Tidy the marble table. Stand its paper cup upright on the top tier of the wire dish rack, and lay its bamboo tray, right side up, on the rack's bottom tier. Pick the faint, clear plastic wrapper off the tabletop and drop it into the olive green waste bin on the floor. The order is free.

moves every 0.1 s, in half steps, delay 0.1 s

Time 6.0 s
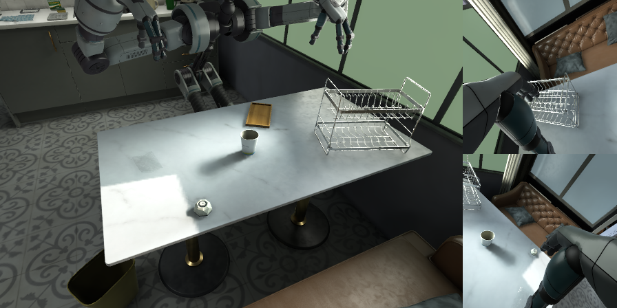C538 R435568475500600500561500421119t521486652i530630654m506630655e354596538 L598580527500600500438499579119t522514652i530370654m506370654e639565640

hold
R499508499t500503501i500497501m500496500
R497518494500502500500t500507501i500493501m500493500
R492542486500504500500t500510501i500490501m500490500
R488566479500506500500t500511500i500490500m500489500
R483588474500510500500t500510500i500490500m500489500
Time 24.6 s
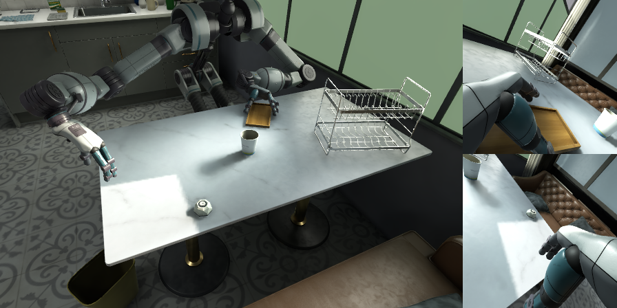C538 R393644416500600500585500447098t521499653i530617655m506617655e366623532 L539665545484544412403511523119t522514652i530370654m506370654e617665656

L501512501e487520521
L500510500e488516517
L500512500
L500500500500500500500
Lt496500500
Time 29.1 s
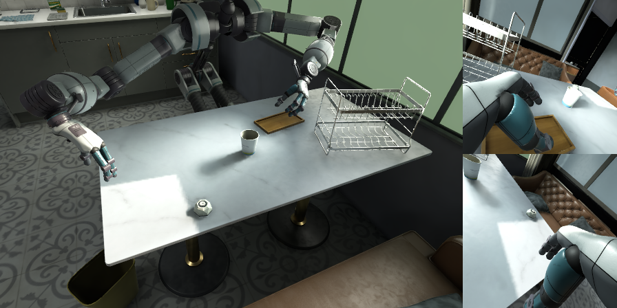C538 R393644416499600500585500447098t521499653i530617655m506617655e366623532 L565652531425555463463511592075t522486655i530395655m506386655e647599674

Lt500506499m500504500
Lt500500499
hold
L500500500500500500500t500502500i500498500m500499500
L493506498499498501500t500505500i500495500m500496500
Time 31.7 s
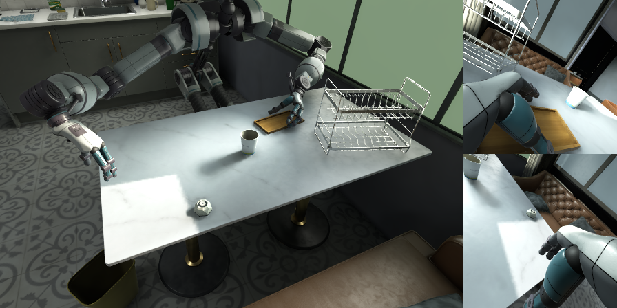C538 R393644416500600500585500447098t521499653i530617655m506617655e366623532 L561664529423544454453511588119t521514652i530371654m506370655e641629679

L501512501
L500512500
L501510499
L500510500
L500512500
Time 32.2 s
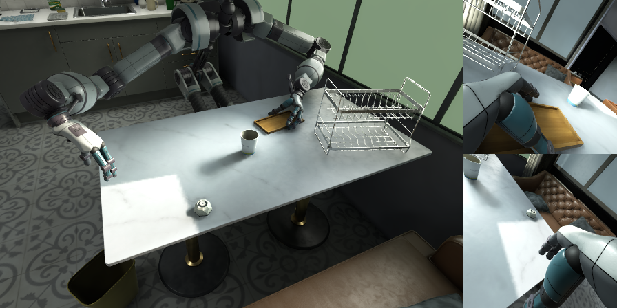C538 R393644416500600500585500447098t521499653i530617655m506617655e366623532 L562667529423544454453511588119t523514652i530371654m506370655e640630679

L500498500
Lt496499500
Lt496499500
Lt498500500
hold
hold
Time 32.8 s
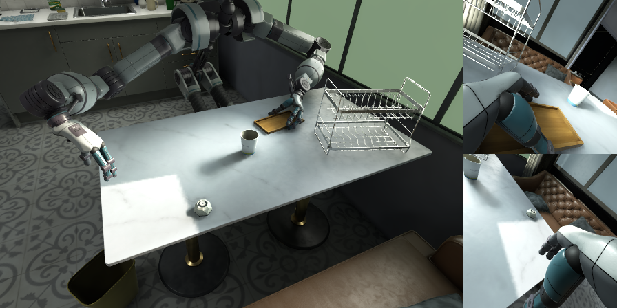C538 R393644416500600500585500447098t521499653i530617655m506617655e366623532 L562667529423544454453510588119t522514652i530371654m506370655e640630679

L499502499t499495501i500502501m500502500
Lt499492501i500505501m500505500
Lt499488502i500508501m500509500
Lt499498501i500509500m500510500
Li500510500m500499500
Li500510499m500499500
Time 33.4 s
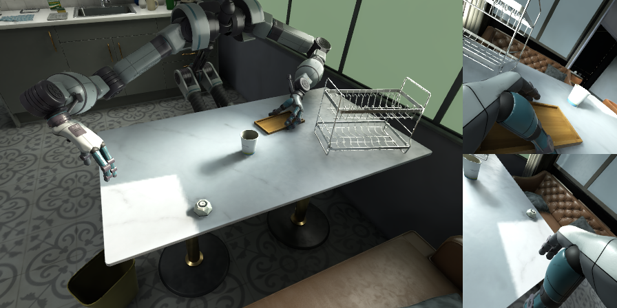C538 R393644416500600500585500447098t521499653i530617655m506617655e366623532 L562667529423544454453510588111t523508653i530380655m506374654e640630679

Lt498499500i500499500m500501500
Lt498492501i500500501m500505500
Lt498485502i500504501m500508500
Lt498483503i500510501m500508501
hold
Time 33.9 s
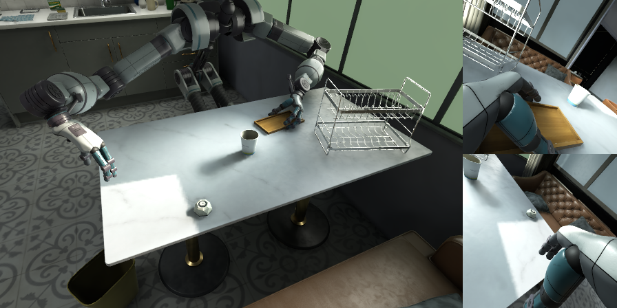C538 R393644416500600500585500447098t521499653i530617655m506617655e366623532 L562667529423544454453510588106t524507653i530385655m506376654e640630679

Li500504500m501510501
hold
Lm501512500
hold
L500498500
L499488499
L501476496
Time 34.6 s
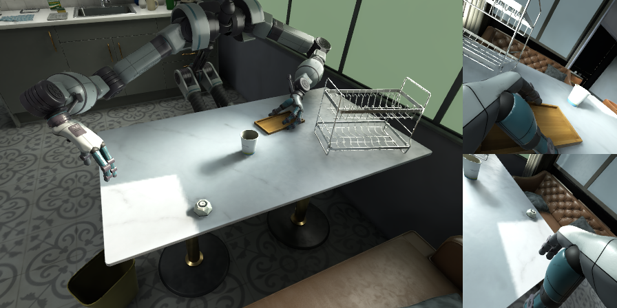C538 R393644416500600500585500447098t521499653i530617655m506617655e366623532 L562667529423544454453510588098t524503655i530395656m506374654e640630679

L516458499499504501500
L531448503499508501500
L551456509499510501500
L563474514500512500500
L573484518499514501500
